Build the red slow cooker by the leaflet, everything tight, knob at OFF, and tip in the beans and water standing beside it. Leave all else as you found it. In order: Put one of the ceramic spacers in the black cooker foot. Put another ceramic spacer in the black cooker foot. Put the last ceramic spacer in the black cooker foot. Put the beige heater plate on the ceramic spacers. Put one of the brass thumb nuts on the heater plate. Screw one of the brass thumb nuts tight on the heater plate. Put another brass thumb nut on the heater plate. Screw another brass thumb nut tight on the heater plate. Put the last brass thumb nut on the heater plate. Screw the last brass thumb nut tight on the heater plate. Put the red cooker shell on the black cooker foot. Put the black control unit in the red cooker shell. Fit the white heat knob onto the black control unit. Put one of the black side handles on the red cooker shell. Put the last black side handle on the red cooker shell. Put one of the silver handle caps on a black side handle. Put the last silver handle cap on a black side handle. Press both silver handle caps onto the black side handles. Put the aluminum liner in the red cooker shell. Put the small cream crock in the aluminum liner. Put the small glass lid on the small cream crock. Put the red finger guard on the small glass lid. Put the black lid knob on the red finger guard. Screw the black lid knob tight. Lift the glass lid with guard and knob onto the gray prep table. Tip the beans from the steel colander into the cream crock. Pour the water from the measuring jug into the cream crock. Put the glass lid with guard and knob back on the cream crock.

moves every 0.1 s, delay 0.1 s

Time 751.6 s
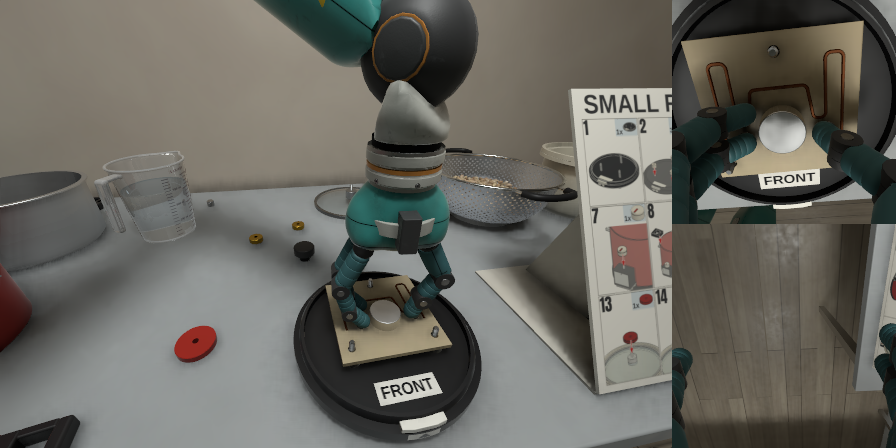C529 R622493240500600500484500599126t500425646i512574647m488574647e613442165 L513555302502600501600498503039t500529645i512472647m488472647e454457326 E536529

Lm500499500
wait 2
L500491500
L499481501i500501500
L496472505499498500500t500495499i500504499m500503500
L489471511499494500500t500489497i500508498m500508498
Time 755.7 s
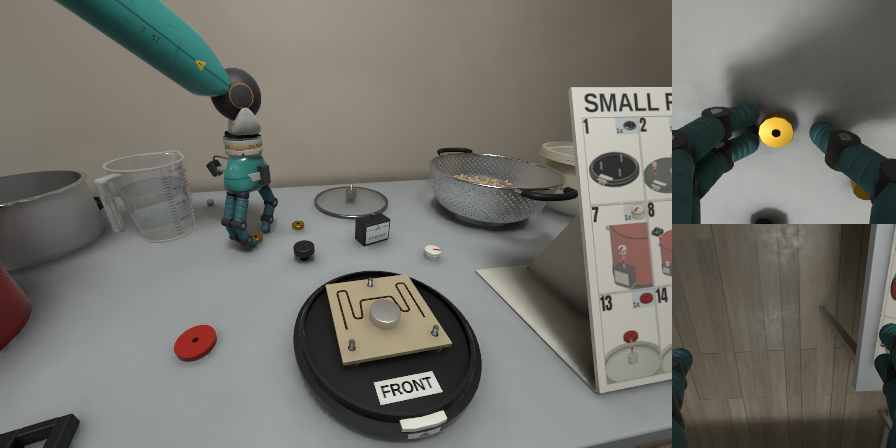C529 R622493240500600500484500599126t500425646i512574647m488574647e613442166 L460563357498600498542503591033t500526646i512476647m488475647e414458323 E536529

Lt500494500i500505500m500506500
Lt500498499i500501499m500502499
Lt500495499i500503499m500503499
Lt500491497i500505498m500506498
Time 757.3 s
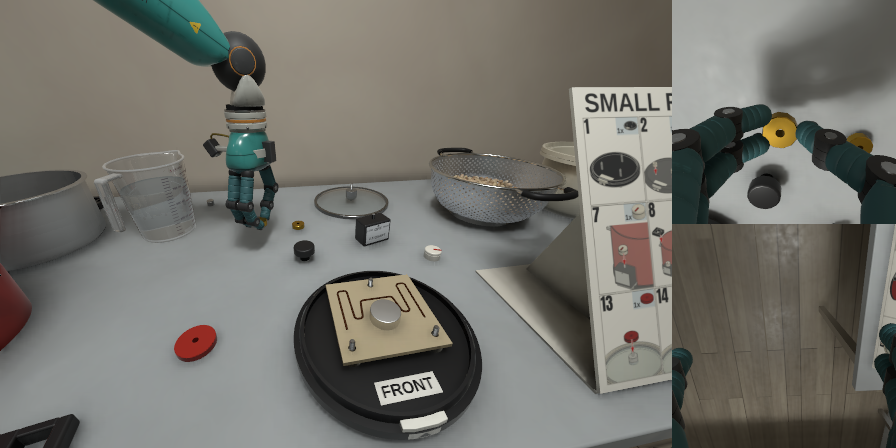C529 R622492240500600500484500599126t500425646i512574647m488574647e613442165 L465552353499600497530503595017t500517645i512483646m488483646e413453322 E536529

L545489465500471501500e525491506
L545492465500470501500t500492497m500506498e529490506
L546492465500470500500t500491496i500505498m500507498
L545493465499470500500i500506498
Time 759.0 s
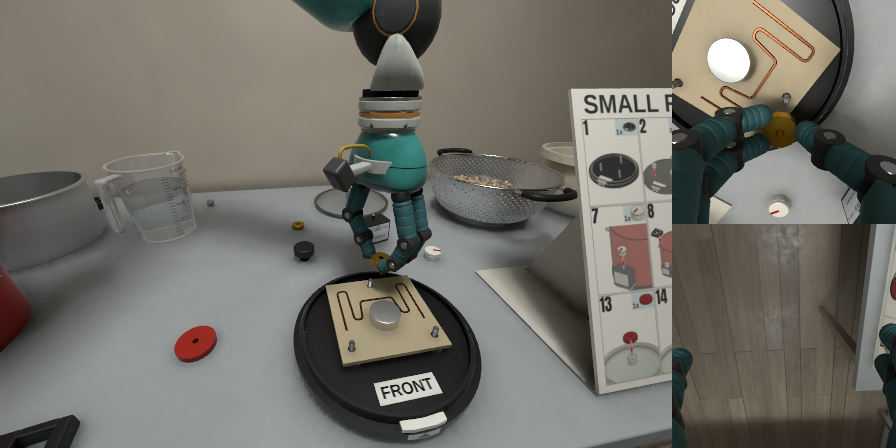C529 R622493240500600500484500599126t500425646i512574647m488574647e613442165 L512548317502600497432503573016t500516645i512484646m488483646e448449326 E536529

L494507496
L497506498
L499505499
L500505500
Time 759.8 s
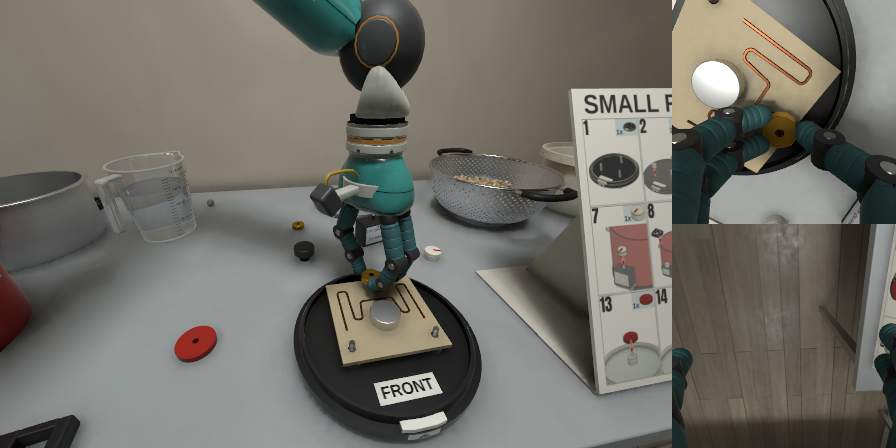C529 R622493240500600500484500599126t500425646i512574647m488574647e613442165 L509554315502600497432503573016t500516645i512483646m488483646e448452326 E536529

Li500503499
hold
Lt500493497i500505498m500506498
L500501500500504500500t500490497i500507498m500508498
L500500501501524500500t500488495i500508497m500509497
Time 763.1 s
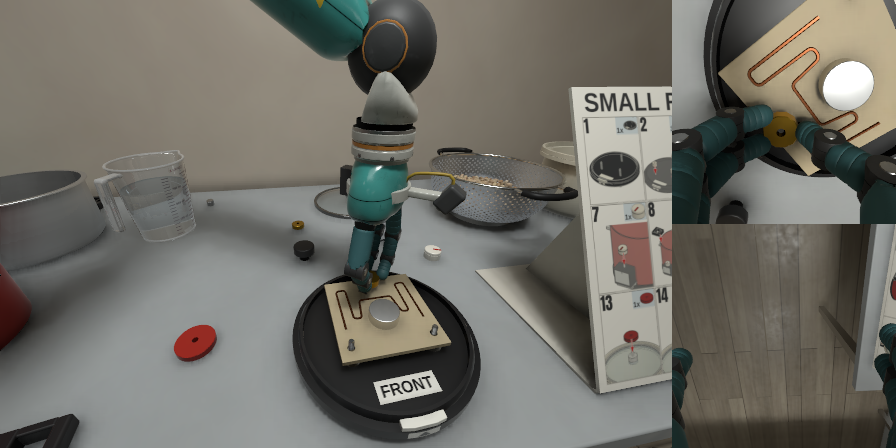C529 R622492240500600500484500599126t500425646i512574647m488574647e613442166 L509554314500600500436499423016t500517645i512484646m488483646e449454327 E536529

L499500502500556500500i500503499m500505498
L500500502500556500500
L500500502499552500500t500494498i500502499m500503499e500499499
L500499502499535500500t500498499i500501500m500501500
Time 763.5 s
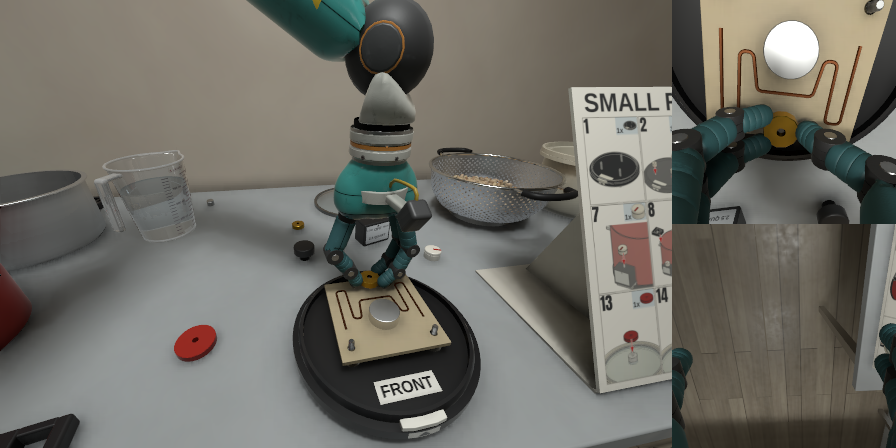C529 R622492240500600500484500599126t500425646i512574647m488574647e613442166 L509554315500600500401500484016t500517645i512484646m488484646e448454327 E536529

L500499501500516500500t500501500i500499500m500499500
Lt500502500i500499500m500498500
L500500500500501500500t500504500i500497500m500496500
Lt500504500i500496500m500495500
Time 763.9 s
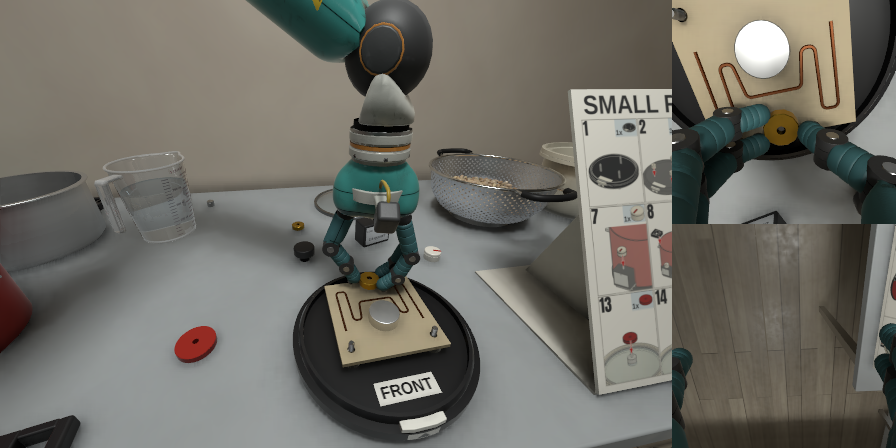C529 R622493240500600500484500599126t500425646i512574647m488574647e613442166 L509554315499600500400499507019t500519645i512482646m488482646e448454326 E536529

Lt500505500i500495500
Lm500497500
L500500499500488500500
L499498499500465500500t500501500
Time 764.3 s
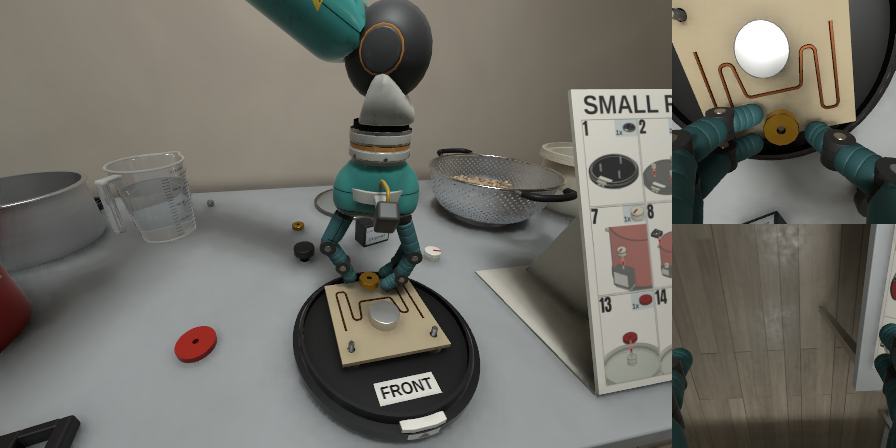C529 R622493240500600500484500599126t500425646i512574647m488574647e613442166 L509554315499600500400499500030t500524645i512477646m488477646e448454326 E536529

L499498499500448500500
L500499499501441500500e502497500
L501500499501440501500
L502499499500440501500
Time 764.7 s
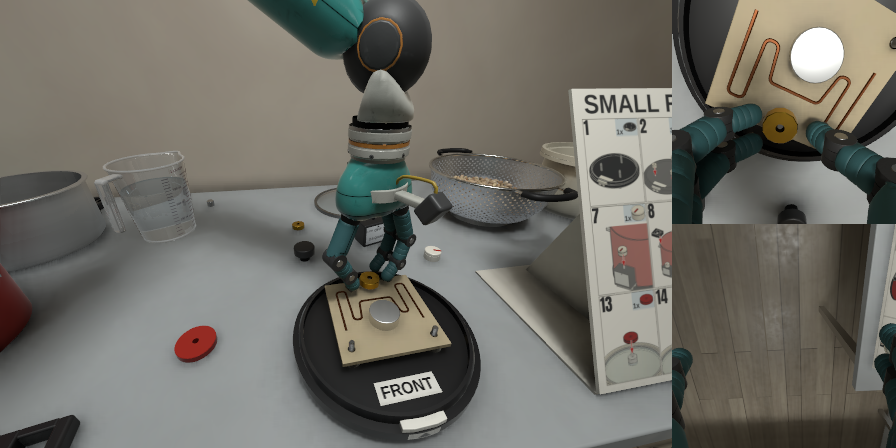C529 R622493240500600500484500599126t500425646i512574647m488574647e613442165 L509553315500600500423500436030t500524645i512477646m488477646e448453327 E536529

L502499500500440500500e501499499
L501500500501440500500
L502500500501440500500
L501501500500440500500e502500500
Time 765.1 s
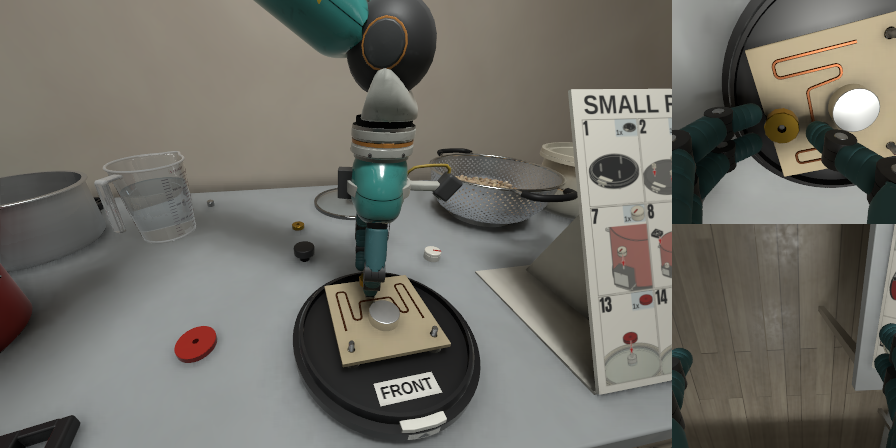C529 R622493240500600500484500599126t500425646i512574647m488574647e613442165 L510553315500600500502500400030t500524645i512477646m488477646e449453326 E536529

L501500501500440500500
L501499501500441500500
L501500501500451501500
L500500501500474501500
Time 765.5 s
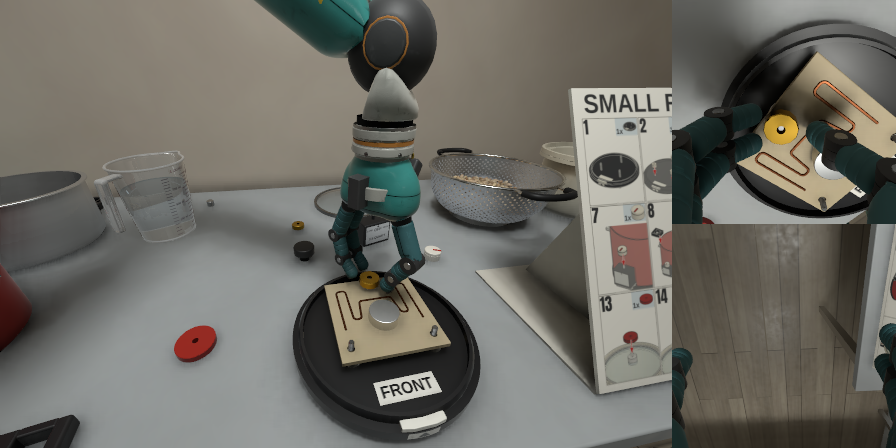C529 R622493240500600500484500599126t500425646i512574647m488574647e613442166 L510553315500600499581500442030t500524645i512477646m488477646e449453326 E536529

hold
hold
L501500501501479500500e502497499
L501500502501457500500
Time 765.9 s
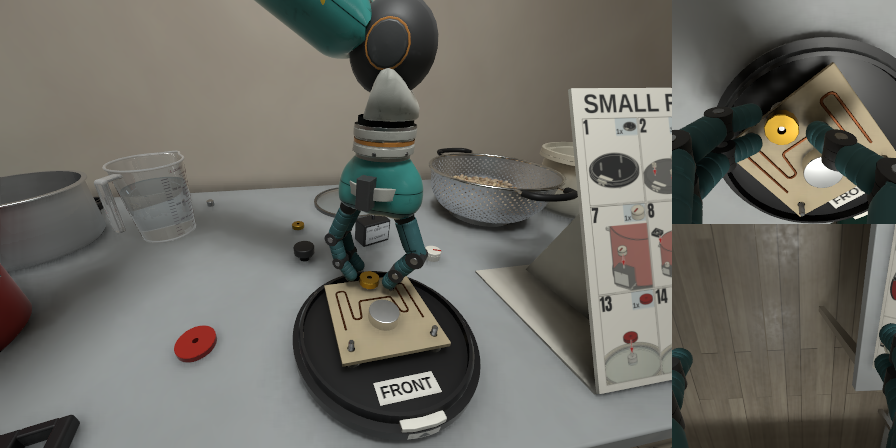C529 R622493240500600500484500599126t500425646i512574647m488574647e613442165 L510553315499600500591500458030t500524645i512477646m488477646e449453326 E536529

L500500502501448500500
L499501501500448500500e500499500
L499500501500448500500
L499499501500447501500
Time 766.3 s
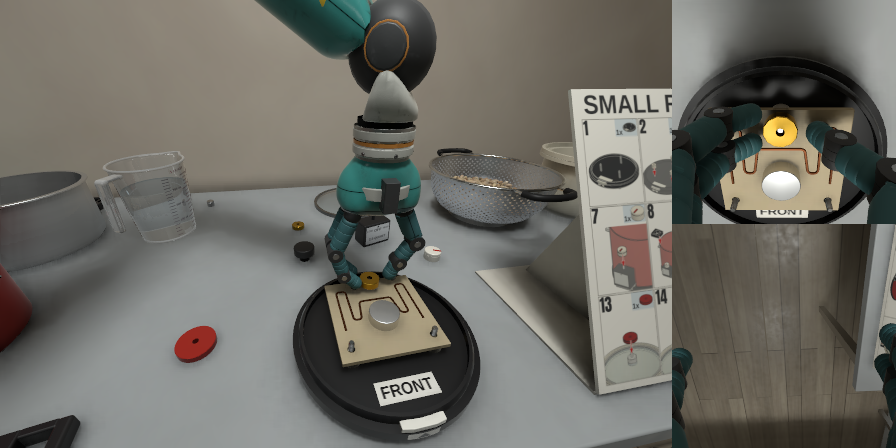C529 R622493240500600500484500599126t500425646i512574647m488574647e613442166 L510553316500600500597500523030t500524645i512477646m488477646e449453326 E536529

L499500501500448501500
L499500501501447500500e501497500
L499500500501447500500
L498500500500447500500
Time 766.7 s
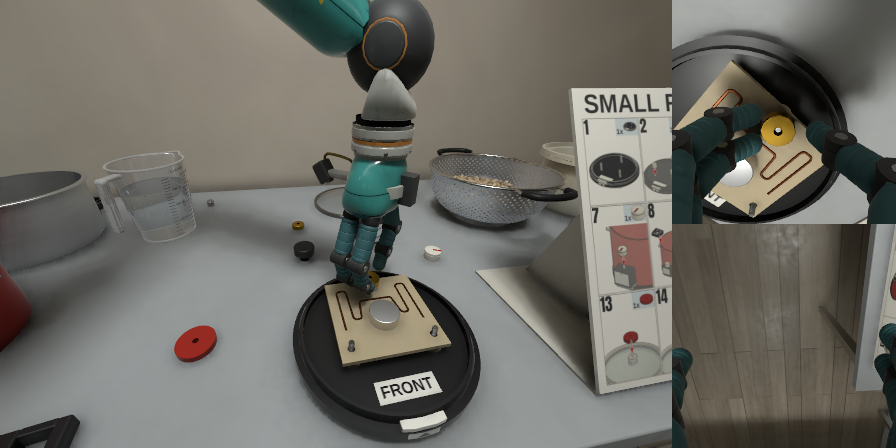C529 R622493240500600500484500599126t500425646i512574647m488574647e613442165 L510553316500600500553500585030t500524645i512477646m488477646e449452326 E536529

L499499500500448500500
L498500499500448501500e501498499
L499502499500448501500
L499503499500447500500t500496500i500504500m500503500
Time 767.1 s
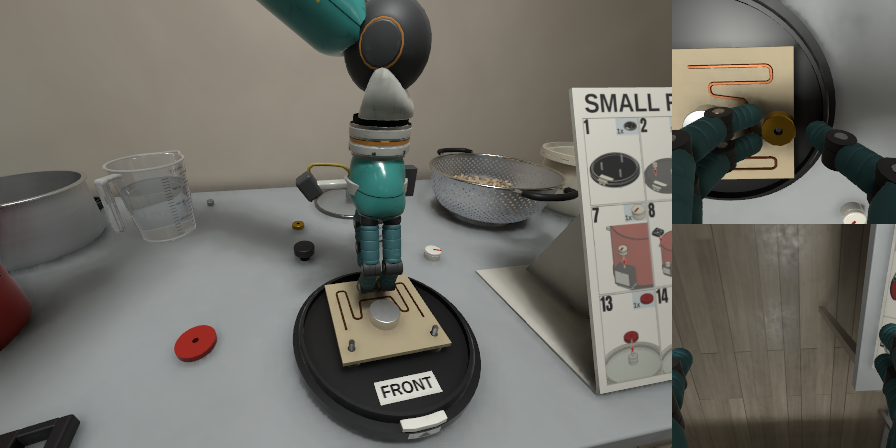C529 R622493240500600500484500599126t500425646i512574647m488574647e613442165 L509553316499600500479500598030t500524645i512477646m488477646e449452326 E536529

L499503499500447500500t500495500m500504500
L499501499501450500500i500504500e502497499
L500500499500469501500t500496500i500504500m500504500
L500500500500489500500t500498500i500501500m500501500
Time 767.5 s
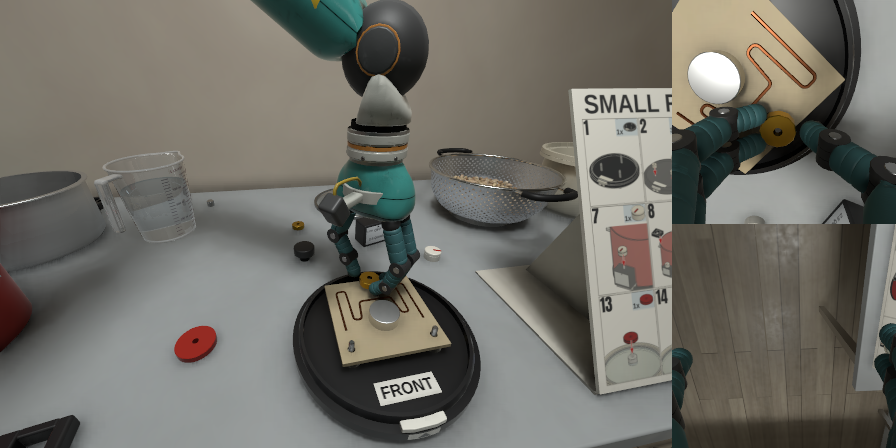C529 R622493240500600500484500599126t500425646i512574647m488574647e613442165 L509554315500600500419500559022t500520645i512480646m488480646e449452326 E536529

Lt500491497i500507498m500507498
Lt500483492i500513495m500513495
L500500501500504500500t500490496i500509497m500509497
L500499501500524500500t500491496i500509497
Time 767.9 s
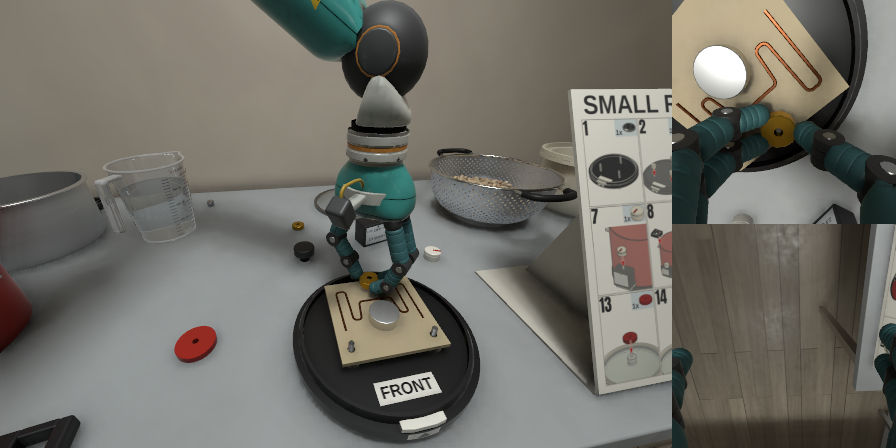C529 R622493240500600500484500599126t500425646i512574647m488574647e613442166 L509554315500600500417500556016t500515644i512482646m488482646e449452326 E536529

L501499501500547500500t500489495i500511496m500510496
L501499501500558500500t500490496i500510497m500509497e501500500
L501499501500560500500t500487495i500512496m500512496
L501499501499560500500t500485493i500514495m500514495
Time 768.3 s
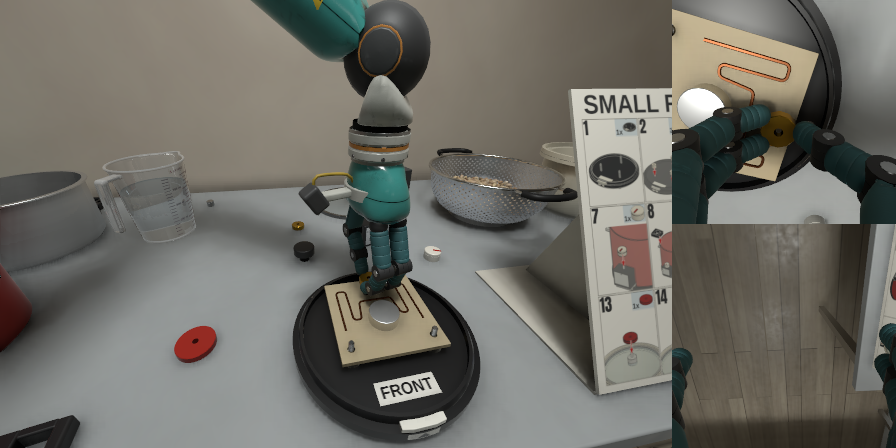C529 R622493240500600500484500599126t500425646i512574647m488574647e613442165 L509554316500600500480500598015t500515644i512483646m488482646e449452326 E536529

L501499501499560500500t500483493i500515495m500515495e500500500
L501500500500560499500
L501499500500560499500t500484493i500514495m500514495
L501500500499560500500t500487494i500513495m500513495e501500500
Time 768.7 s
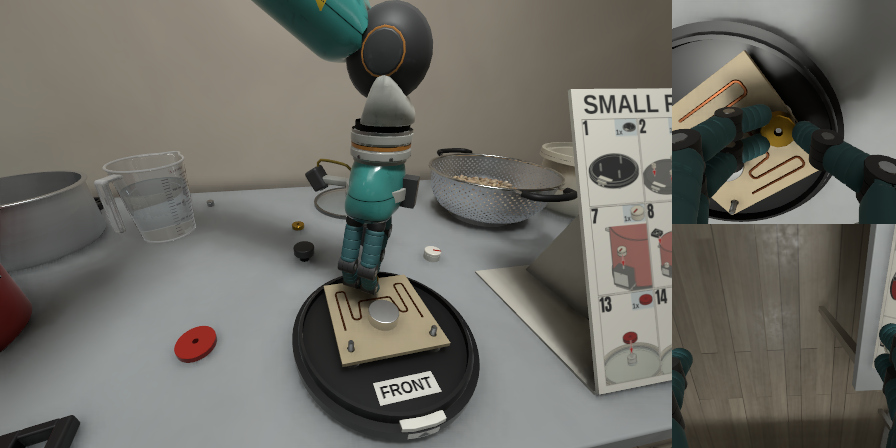C529 R622493240500600500484500599126t500425646i512574647m488574647e613442165 L510554316500600500564500577014t500515644i512484646m488483646e449453326 E536529

L501500500500559500500t500488495i500510496m500511496
L501499499500560500500t500490496i500509497m500509497
L501500499500561500500t500491496e500500500
L500500499499560500500i500508497m500508497
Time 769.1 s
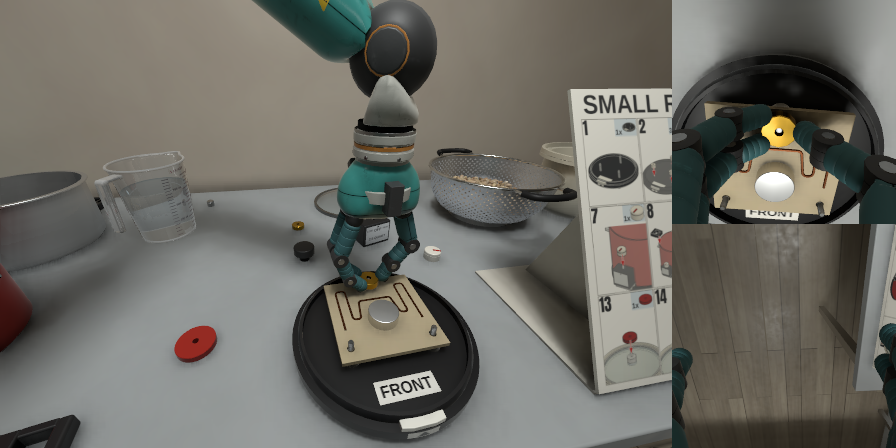C529 R622493240500600500484500599126t500425646i512574647m488574647e613442166 L510554315499600500599501512015t500515644i512483646m488483646e450453326 E536529

L500499499499560499500t500492496i500507497
L500500500499560499500t500492497e499499500
L500500500500560499500t500491496
L500499499500560500500t500487495i500509497m500510497
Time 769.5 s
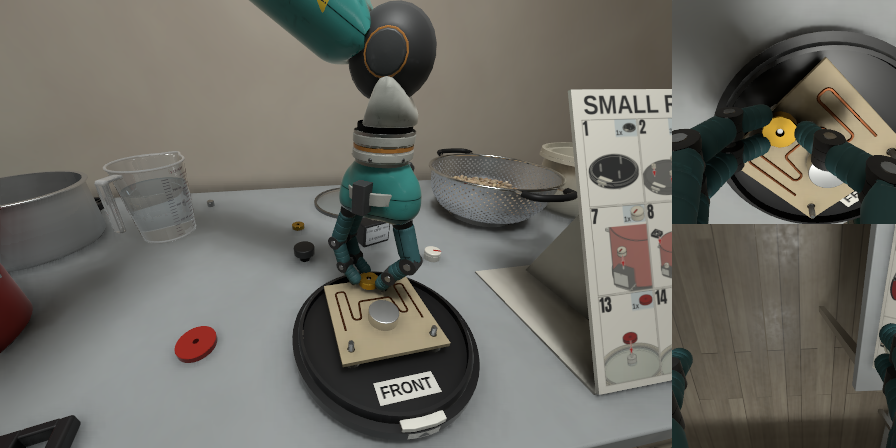C529 R622493240500600500484500599126t500425646i512574647m488574647e613442166 L510554315500600500572500431015t500516644i512484646m488483646e450454326 E536529

L499499499500560500500t500486494i500510496m500511496e500499500
L499500500499560499500t500485494i500511496
L499500500499560499500t500486494
L499499500500559500500t500487495i500510497e500499500
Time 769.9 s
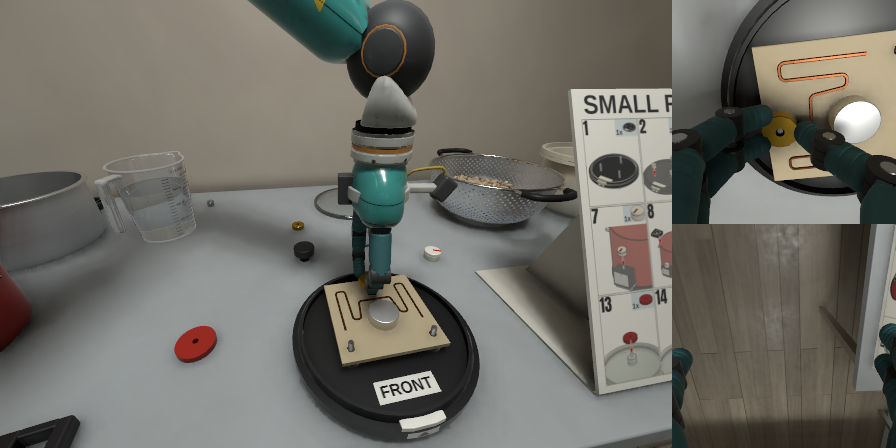C529 R622493240500600500484500599126t500425646i512574647m488574647e613442166 L509554315500600499482499402015t500516644i512484646m488484646e449454327 E536529

L499500500500560500500i500509497m500510497
L499500500500561500500
L499499501499560499500t500488495m500509497e499498500
L499500501499560499500
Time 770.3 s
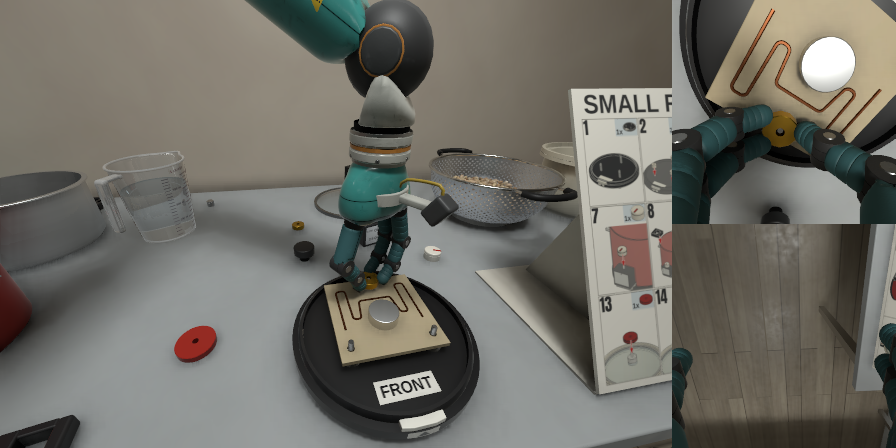C529 R622493240500600500484500599126t500425646i512574647m488574647e613442165 L509554315499600500418500442015t500516644i512484646m488484646e449454327 E536529

L499500501500556500500t500492497i500506498m500507498
L500500501500537500500t500497499i500502499m500502499
L500500500500517500500t500501500i500499500m500499500
Lt500502500i500498500m500498500
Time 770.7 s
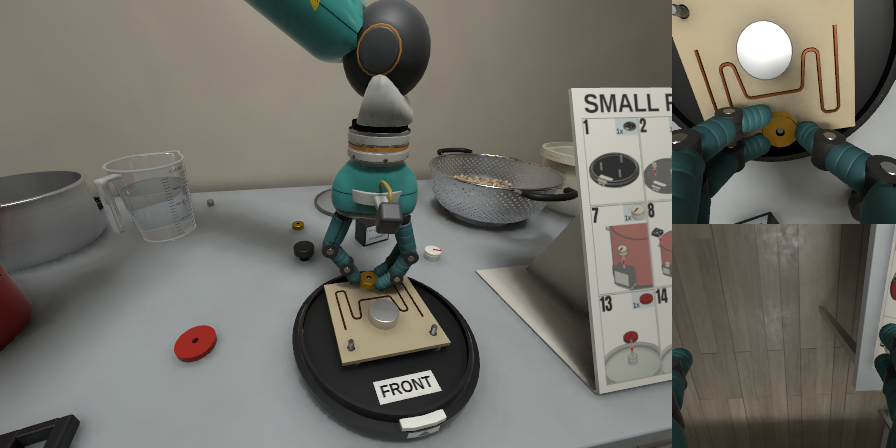C529 R622493240500600500484500599126t500425646i512574647m488574647e613442165 L509554315500600500400500504016t500517645i512483646m488483646e448454327 E536529

L500500500500501500500t500503500i500497500m500497500
Lt500504500i500496500m500496500
Lt500505500i500495500m500495500
hold
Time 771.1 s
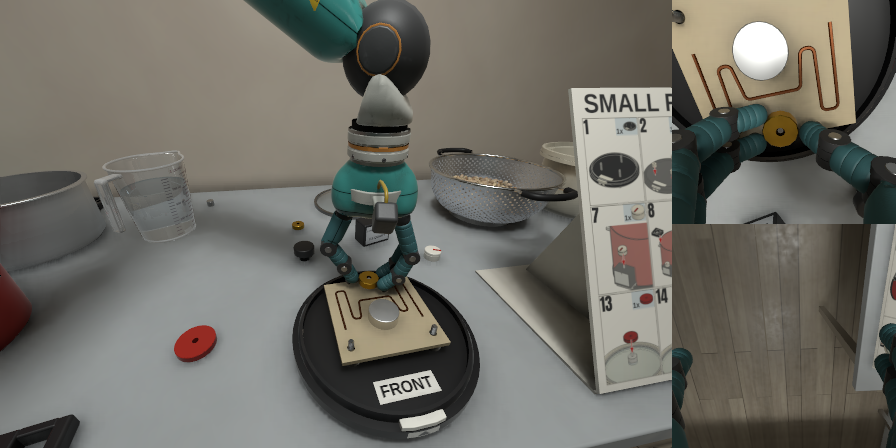C529 R622493240500600500484500599126t500425646i512574647m488574647e613442165 L509554315500600500400500507024t500520645i512480646m488479646e448454327 E536529

L500499500500489500500t500503500m500498500
L500498499500466500500e501496499
L500497499500447500500
L501498499500441501500
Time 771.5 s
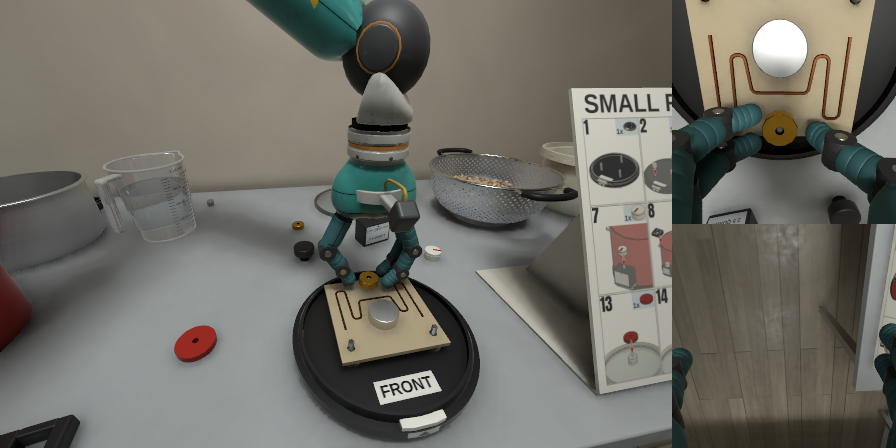C529 R622493240500600500484500599126t500425646i512574647m488574647e613442165 L509553315500600500407500464030t500524645i512477646m488477646e448453326 E536529

L501500499500440501500
L502500500501440500500e503498500
L502500500501440500500
L502500500500440500500
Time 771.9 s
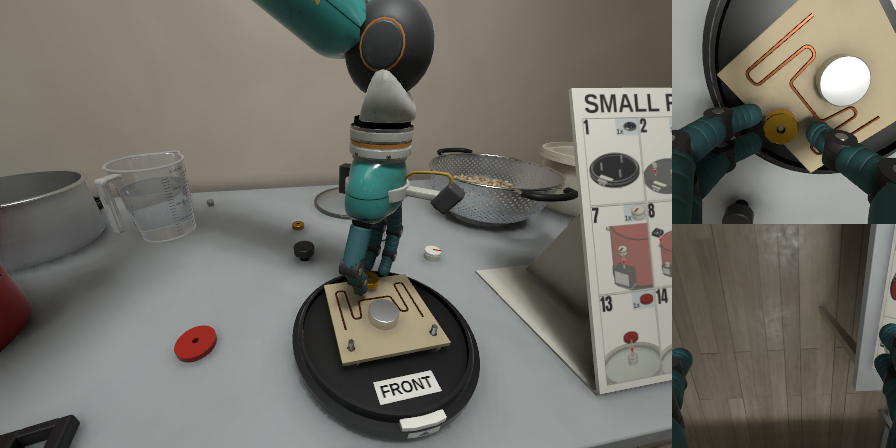C529 R622493240500600500484500599126t500425646i512574647m488574647e613442166 L510553315500600500469500405030t500524645i512477646m488477646e449453327 E536529

L501500501500440501500e502499499
L501500501501440501500
L502500501501439500500
L500501501500439500500
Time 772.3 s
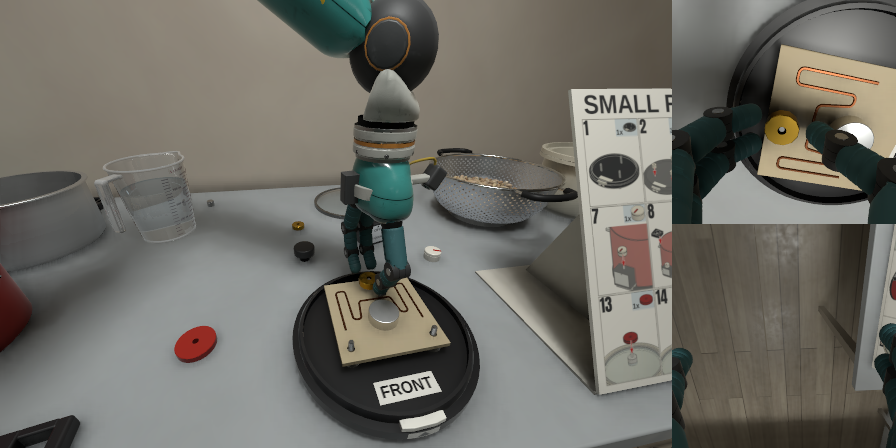C529 R622493240500600500484500599126t500425646i512574647m488574647e613442166 L510553315500600500554500416030t500524645i512477646m488477646e450453326 E536529

L500500502500440500500e501498500
L500499502501440501500
L500500501501440501500
L500500501501440500500
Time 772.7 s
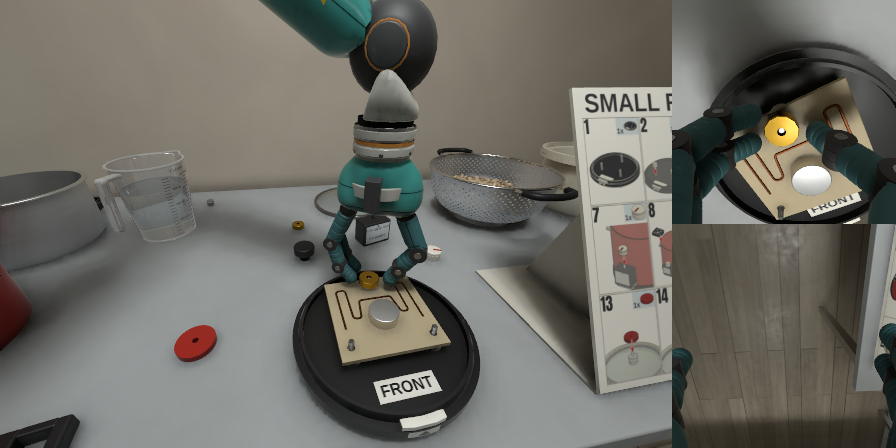C529 R622493240500600500484500599126t500425646i512574647m488574647e613442166 L510553316499600500598501478030t500524645i512477646m488477646e450452326 E536529

L499500501500440500500e500498499
L499500501500440500500
L499500501500440500500
L499501500500439501500
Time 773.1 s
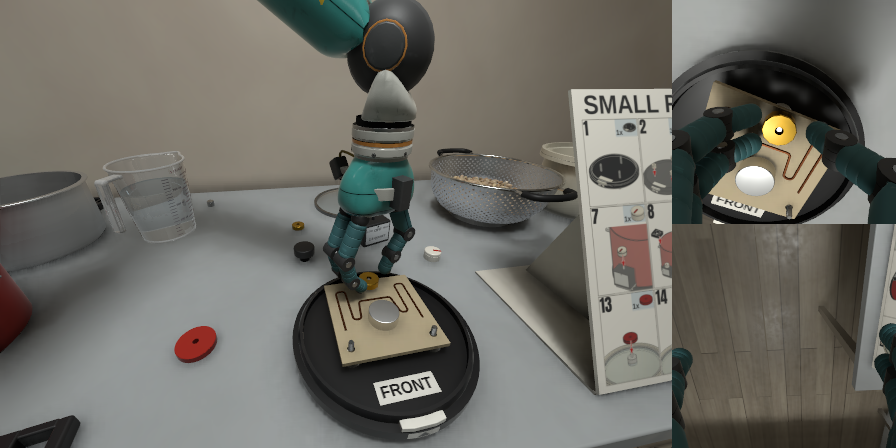C529 R622493240500600500484500599126t500425646i512574647m488574647e613442165 L510553316500600500579500561030t500524645i512477646m488477646e450452326 E536529

L499500501500440501500e501497500
L498499500501440501500
L498500499501440500500
L499502500501440500500
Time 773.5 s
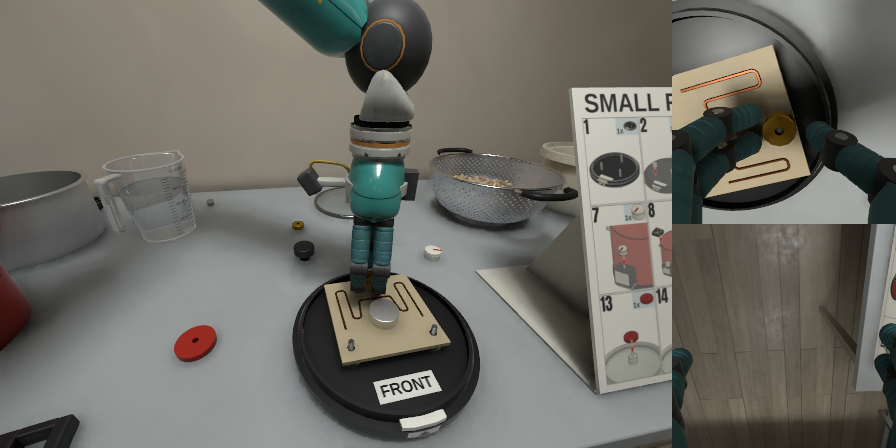C529 R622493240500600500484500599126t500425646i512574647m488574647e613442166 L509553316499600500503500600030t500524645i512477646m488477646e450451326 E536529

L499503499500440500500t500496500i500504500m500504500e502500500
L499502499500440501500
L499500499500450501500m500504500
L499500499500474500500t500496500i500504500m500504500
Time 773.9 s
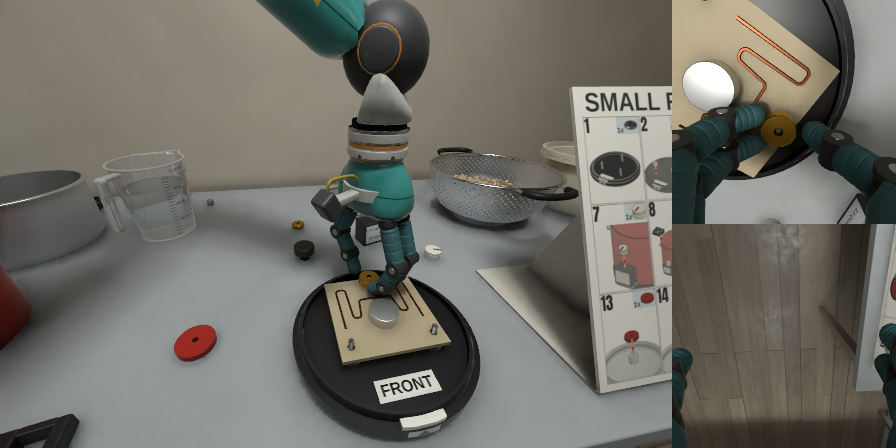C529 R622492240500600500484500599126t500425646i512574647m488574647e613442166 L509554316499600500425500566024t500521645i512479646m488480646e450451326 E536529

Lt500499500i500501500m500501500
L500500500t500492497i500506498m500507498
Lt500484493i500513495m500514495
L500500500500502500500t500477488i500519492m500520491
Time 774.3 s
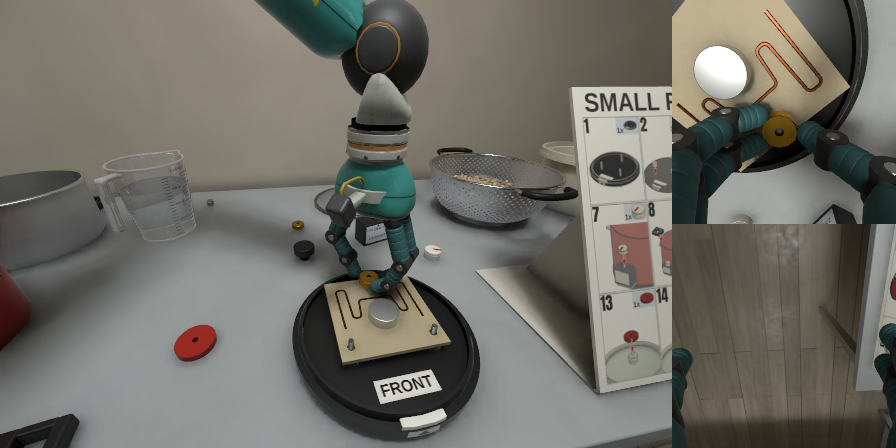C529 R622492240500600500484500599126t500425646i512574647m488574647e613442166 L509554315500600500417500555017t500516644i512482646m488482646e449451326 E536529

L500500501500520500500t500479490m500519492
L501499502500543500500t500478490i500519493m500520492e501499499
L501499502500556500500t500479490
L501499501500559499500
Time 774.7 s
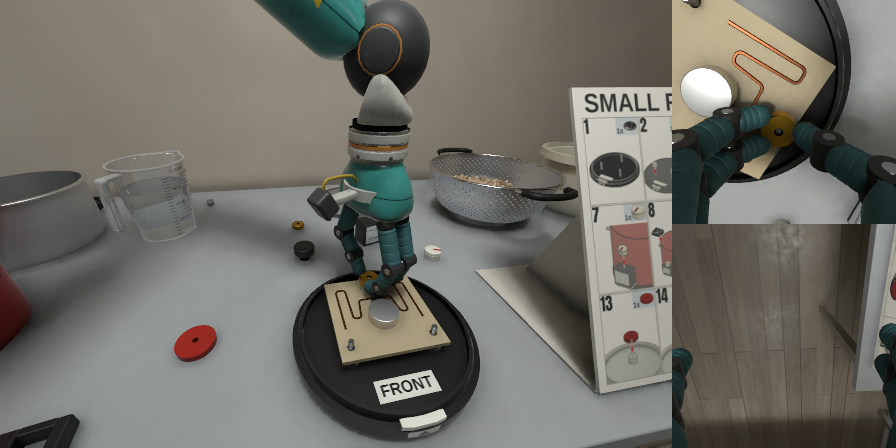C529 R622493240500600500484500599126t500425646i512574647m488574647e613442165 L509554316499600500446500584013t500513643i512482646m488483646e450452326 E536529

L500502501499560500500t500486493m500517493e500502501
L500503502499560500500t500489495i500514495m500513495
L500503501500559500500t500492497i500512496m500511496
L500503501500559500500t500495499i500510497m500508497e501501500
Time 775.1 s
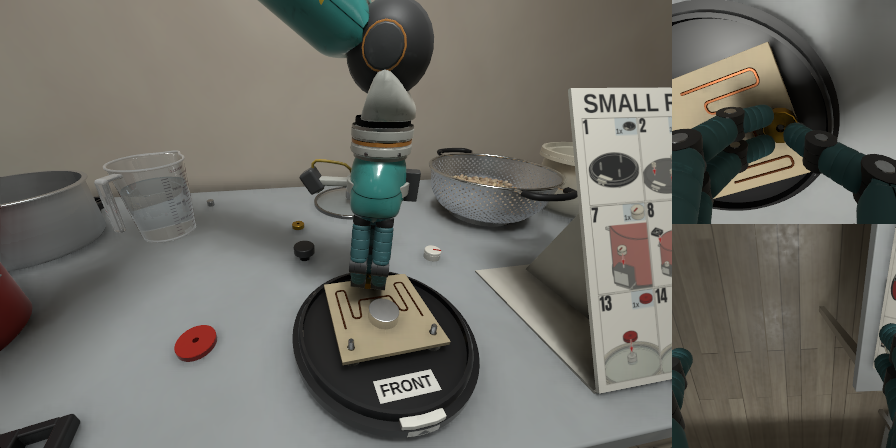C529 R622493240500600500484500599126t500425646i512574647m488574647e613442166 L510553316500600500540500591006t500509641i512485646m488486645e449452326 E536529

L500503501499560500500t500497500i500508498m500507498
L501503501499560500500t500500501i500505499m500504499
L501504501500560500500t500502501i500503499m500502499e502502500
L501504501500560500500t500504502i500502500m500501500e503501500
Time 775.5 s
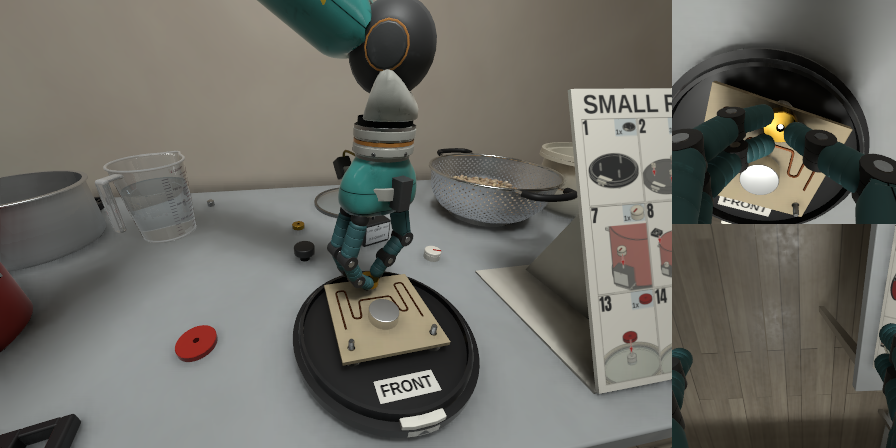C529 R622493240500600500484500599126t500425646i512574647m488574647e613442166 L510553316500600500593500537006t500509642i512485646m488486646e450453326 E536529

L501504501500559500500t500506502i500501499m500501500e501502500
L501504501499559499500t500507503m500499501e500503501
L500504500499560499500i500500499e500502500
L501504500500560499500t500507503i500500501e501502500
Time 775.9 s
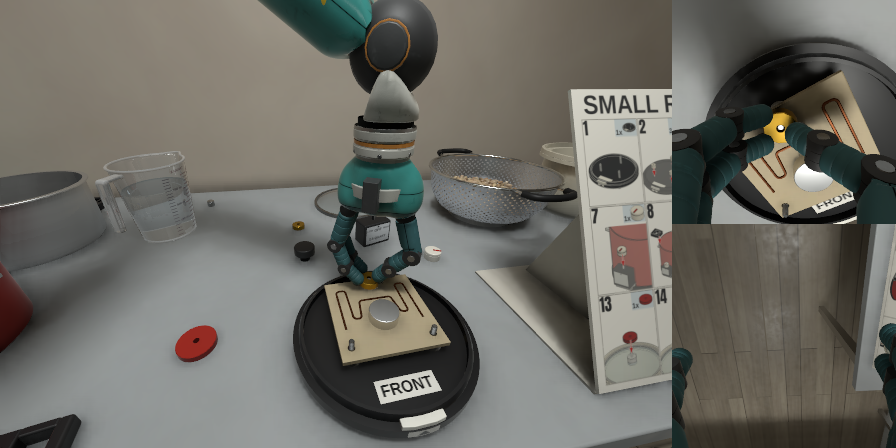C529 R622493240500600500484500599126t500425646i512574647m488574647e613442166 L510553315500600499582500443008t500510642i512484646m488486646e450452326 E536529

L501504500500560500500m500499500
L500504499500560500500i500501500
L500504499499561499500
L499504499499560499500i500500499e500501501
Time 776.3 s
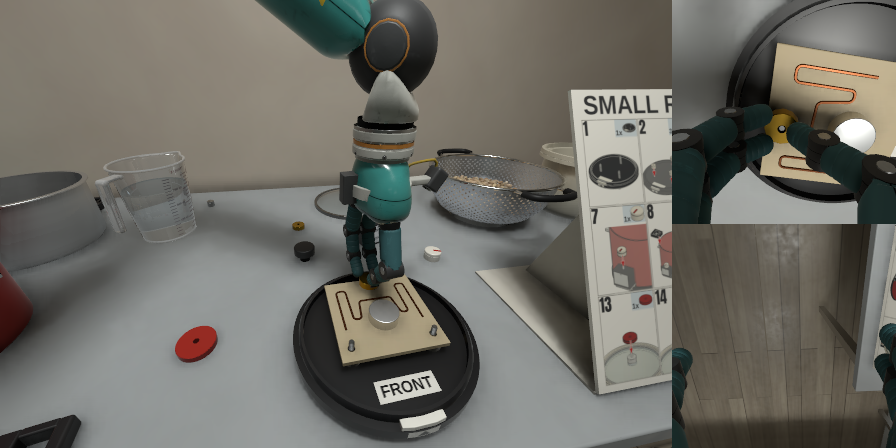C529 R622493240500600500484500599126t500425646i512574647m488574647e613442166 L510553315499600500519500402009t500511642i512484646m488485646e450453326 E536529

L499504499500559500500i500499500e502500500
L499504499500559500500t500504502i500501500m500500501e501501500
L498504499499560500500t500502502i500502500m500502500e499502500
L497504499499560500500t500501501i500503499m500503499e499502501
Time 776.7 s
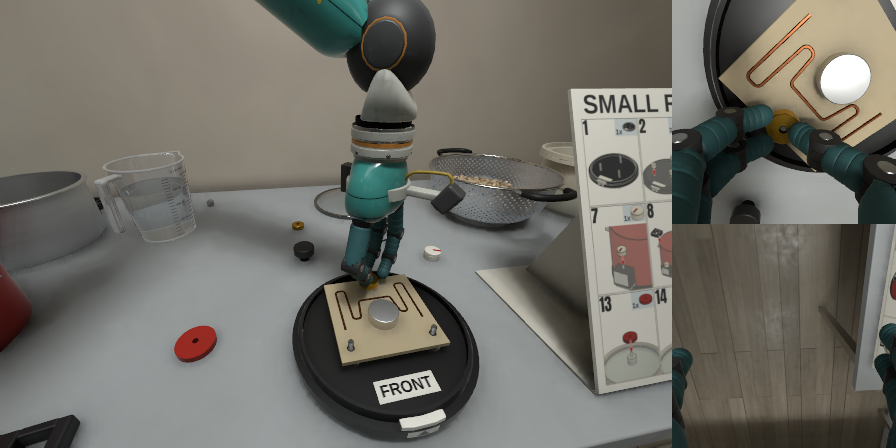C529 R622493240500600500484500599126t500425646i512574647m488574647e613442166 L509553315500600500429500430009t500511642i512485646m488485646e449453326 E536529

L498504500499561500500t500502501m500502499e499502501
L498504501499559500500i500500499m500501500e499502500
L498504501500541500500t500505502i500498501m500499500
L498504501500520500500t500509503i500494502m500495501
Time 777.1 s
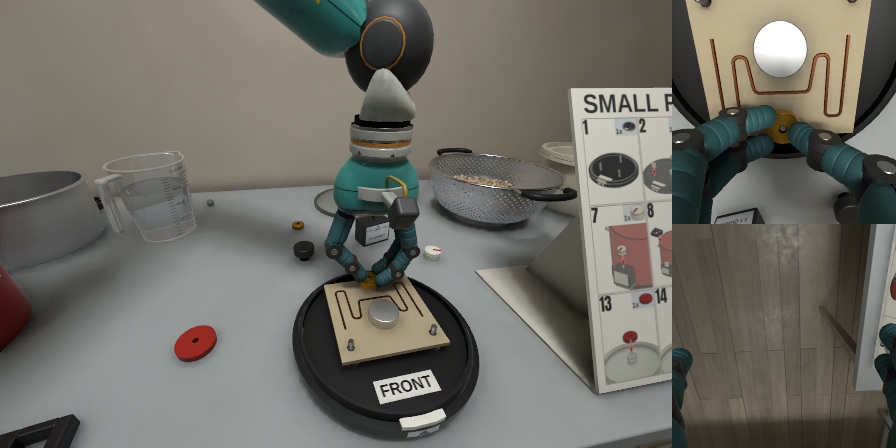C529 R622493240500600500484500599126t500425646i512574647m488574647e613442166 L509553315500600500400500496008t500511642i512486645m488485646e449453326 E536529

L498504500500507500500t500513503i500491502m500492501
Lt500514503i500492501m500492501
Lt500515503i500495500
Lt500511503
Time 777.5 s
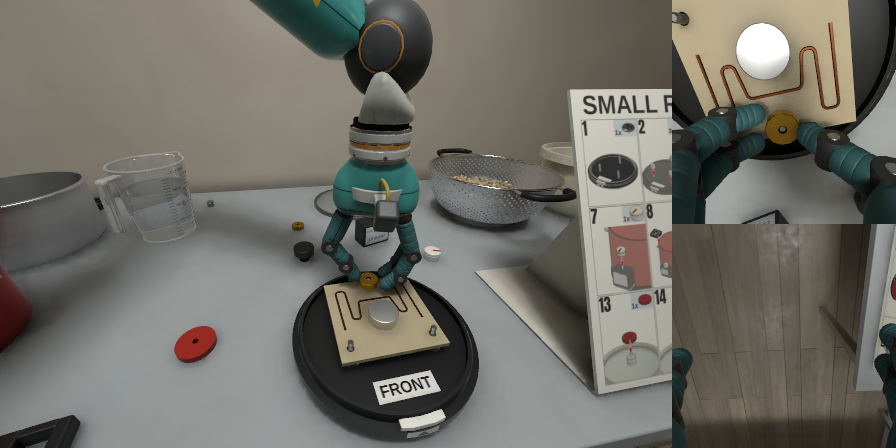C529 R622493240500600500484500599126t500425646i512574647m488574647e613442166 L509554315499600500400499507026t500521645i512478647m488478647e448453326 E536529

L500500500500498500500t500503501
L499499499500480500500t500499500
L498498498500456500500
L498498498500443500500e499497500
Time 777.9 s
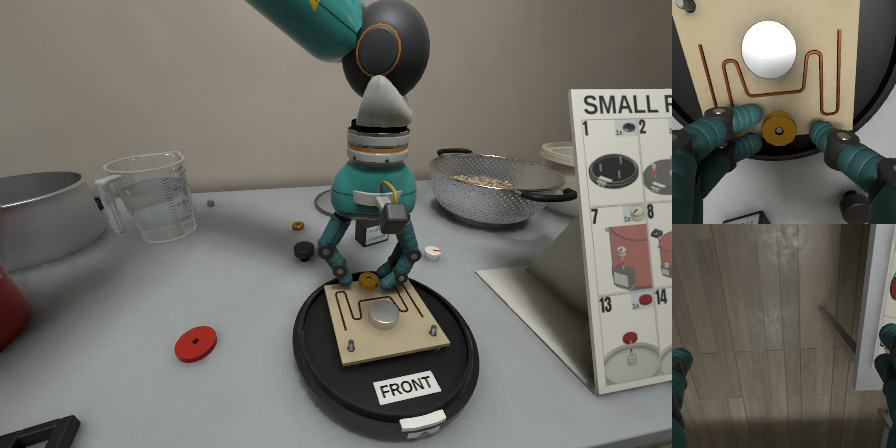C529 R622493240500600500484500599126t500425646i512574647m488574647e612442165 L508554315500600500401500486032t500526646i512477647m488477647e448454326 E536529

L500499498500441500500t500499500
L501500499500440501500
L501500500500440501500
L502501500501440500500e503499499
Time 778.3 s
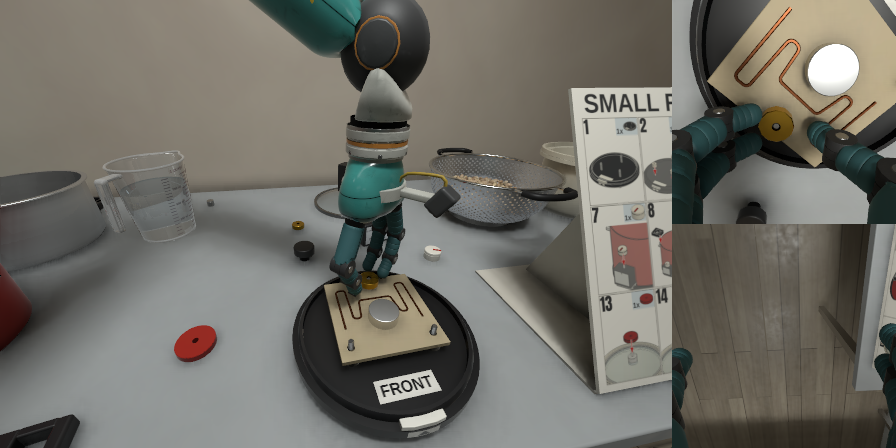C529 R622493240500600500484500599126t500425646i512574647m488574647e613442165 L508553314499600500447499415031t500525646i512477647m488477647e448453327 E536529

L502500500501440500500
L502500500500440500500
L501501501500440501500e502500500
L501500502501439501500
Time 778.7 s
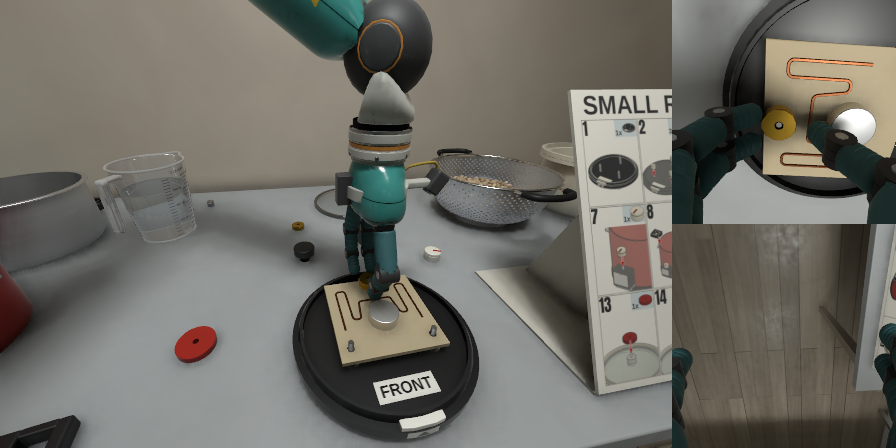C529 R622493240500600500484500599126t500425646i512574647m488574647e613442166 L509554314500600500532500405031t500525646i512477647m488477647e448453326 E536529

L501500501501440500500
L500501501500440500500e501499500
L500500501500440500500
L500500502500440501500
